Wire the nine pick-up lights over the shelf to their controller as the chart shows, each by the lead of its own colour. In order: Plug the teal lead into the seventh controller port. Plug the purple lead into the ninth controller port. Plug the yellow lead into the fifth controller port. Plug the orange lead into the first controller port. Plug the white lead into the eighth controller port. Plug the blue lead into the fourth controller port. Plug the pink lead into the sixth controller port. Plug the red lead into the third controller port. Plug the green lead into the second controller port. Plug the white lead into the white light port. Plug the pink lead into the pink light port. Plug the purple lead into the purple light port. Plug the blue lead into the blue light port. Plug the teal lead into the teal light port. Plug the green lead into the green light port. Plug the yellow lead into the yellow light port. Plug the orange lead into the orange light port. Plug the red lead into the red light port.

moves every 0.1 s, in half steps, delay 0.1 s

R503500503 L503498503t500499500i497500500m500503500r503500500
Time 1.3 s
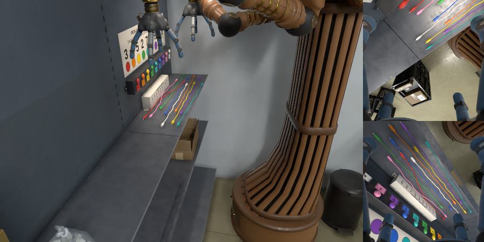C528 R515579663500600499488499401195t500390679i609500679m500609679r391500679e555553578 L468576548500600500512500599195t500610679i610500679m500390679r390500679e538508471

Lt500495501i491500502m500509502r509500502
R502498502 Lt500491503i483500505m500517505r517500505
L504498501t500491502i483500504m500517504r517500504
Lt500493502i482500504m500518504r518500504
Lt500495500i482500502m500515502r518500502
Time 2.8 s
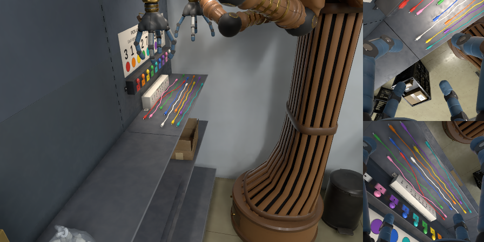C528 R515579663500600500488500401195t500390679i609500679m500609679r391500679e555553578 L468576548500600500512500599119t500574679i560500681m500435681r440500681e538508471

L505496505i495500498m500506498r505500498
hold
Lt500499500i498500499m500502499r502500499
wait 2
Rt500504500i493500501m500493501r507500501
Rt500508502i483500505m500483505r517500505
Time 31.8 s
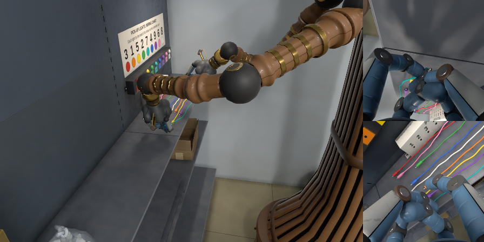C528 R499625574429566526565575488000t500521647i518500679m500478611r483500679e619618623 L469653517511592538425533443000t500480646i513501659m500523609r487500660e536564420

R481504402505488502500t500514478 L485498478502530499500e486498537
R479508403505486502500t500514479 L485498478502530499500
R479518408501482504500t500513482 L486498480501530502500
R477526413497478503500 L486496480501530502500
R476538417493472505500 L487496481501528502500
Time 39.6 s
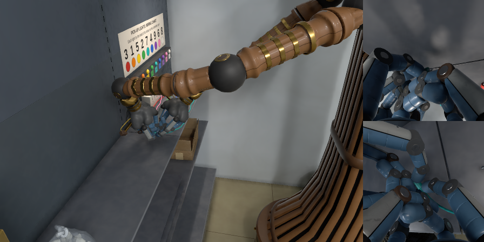C528 R465650507433573486572568513000t500521647i509500677m500478610r488500679e581599596 L460653505529591531406533491000t500480647i513501659m501524607r487500660e531562436

hold
Lt500495494i503500503m499501501r496500503
Li502500500r498500500
hold
Lt500495494i504500503r496500503
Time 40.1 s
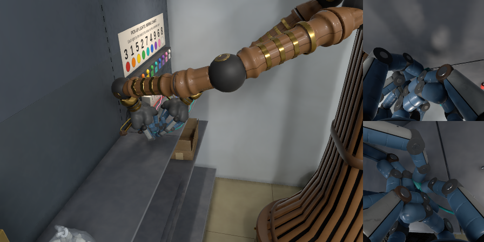C528 R465650507433573486572569513000t500521646i509499677m500478610r488500679e581599596 L460653505529591531406533491000t500480645i515501660m501523607r485500661e531562436

Li504499503r496500503
Li504499503r496500503
Lt500495494i504499503r496500503
Li504500503r496500503
Lt500495494i504500503r495500503
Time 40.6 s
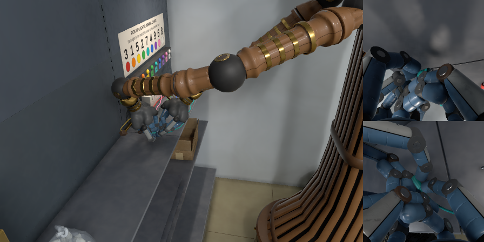C528 R465650507433573487572569513000t500521645i509499677m500478610r488500679e581599596 L461653505529591531406533491000t500480646i520500664m501524607r480500665e531562436

Lt500495494i505500503r495500503
Li505500503r495500503
Lt500495494i505500503r495500503
R506494498 L503494503t500495494i505500502r495500502
R515476501 L499480496498498501500i505500502r495500502
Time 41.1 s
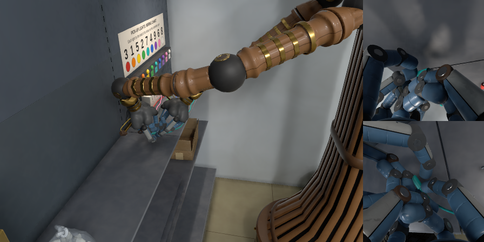C528 R465650507433573487572569513000t500521647i509499677m500477610r488500679e581599596 L460653505529591531406533491000t500480646i527500668m501523607r472500669e531562436

R527456503 L493460488498496501500i505500502r495500502e492474501
R532434505499498504500 L489446470498490501500t500495494i505500502r495500502
R533416503498498507500 L487444454497482499500i505500502r495500502
R533406498496498508500 L491456446497474499500i505500502r495500502
R531402497495496508500 L492470443497470499500i505500502m500501501r495500502
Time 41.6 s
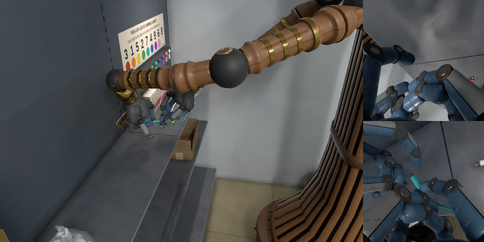C528 R472634507430570485569571513000t500521646i509499677m500478610r488500679e582598601 L457641497526591532408533480000t500480646i534500671m500523607r465500672e530556429

R529402498493496509500 L494478443499468498500t500495494i505500502r495500502
R527400499493496509500 L495478444497466499500i505500502r495500502e514490457
R527400499493496511500 L497478446497468499500t500495494i505500502r495500502e516486456
R530398500493496511500 L497478446497470499500t500495494i505500502r495500502e516492462
R530400500493496509500 L497482452499472498500t500495493i505500501r495500501e516496469
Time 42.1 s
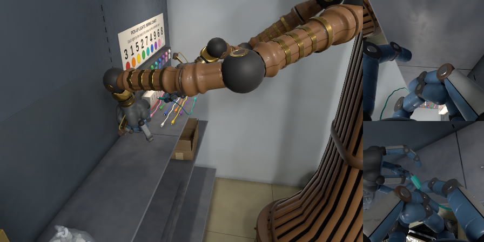C528 R480607505425562478561578511000t500521645i508499677m500478610r488500679e581595607 L454636481516592537419533452000t500480648i542500674m501524606r458500675e536553412

R529398498493496509500 L498482458499474498500i505500501r495500501
R529400498493496511500 L499486468497480499500t500495493i505500501r495500501
R529402498493496511500 L499490479498488501500t500495494i505500501r495500501
R529400498493496511500e483474500 L501494491500494500500i504500501r495500501
R530400500495498508500e480472499 Li503500501r496500501
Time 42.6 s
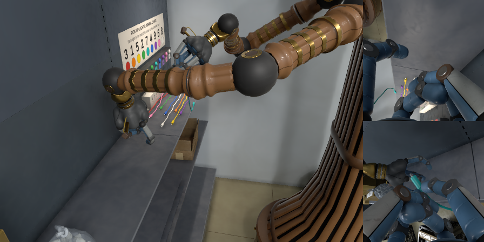C528 R487579504420553471553584508000t500521646i508499677m500478610r487500679e577589611 L452632472509592538429533437000t500480647i549500676m501523607r450500677e541552403

R529402498493496509500 L504498501i502500501
R528402496493496511500 Li502500501r498500501
R529400498493498511500 Lt500495494
R529400498493496509500 Lt500495493i502500501r498500501
R529402498493496511500 Lt500495492
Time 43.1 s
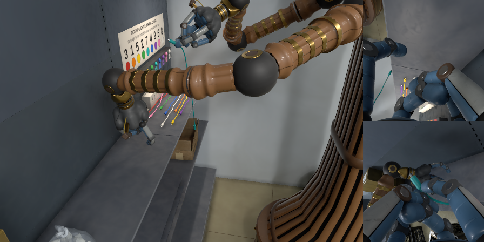C528 R495549502417543465544590504000t500521647i508499677m500477610r487500679e570577611 L452633471510592538430534437000t500480648i552500677m501524605r446500678e541552403

R529402498493496511500 Lm499500502
R529406498495496508500e478462491 Li502500501
R525414499495498508500 Lt500495491
R523430498495498508500 Lt500495493
R518450502496498506500 Lm500500502
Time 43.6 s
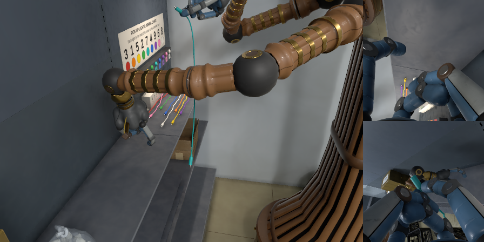C528 R501526501415534461537593501000t500521646i508499677m500478610r487500679e565568609 L452633471510592538430534437000t500480645i554500679m500524605r446500679e541552403

R514492514499502503500 Lt500495492
R510532528503506501500
R511558541504510501500 Lm500500503
R512572549506512500500 Lt500495491
R513582553506512500500 Lt500495494
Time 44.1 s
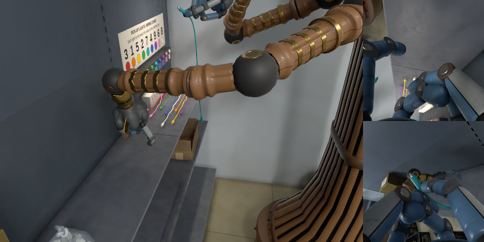C528 R504531507412533466535593500000t500521645i508499677m500478610r487500679e567570613 L452633472510592538430534437000t500480644i554500679m500524604r446500679e541552403

R514584555508514499500e548564531 Lt500495494
R514584557508514497500 Lt500495493
R512582557508514497500
R512580562507514495500
R513578565504514494500 Lt500495491
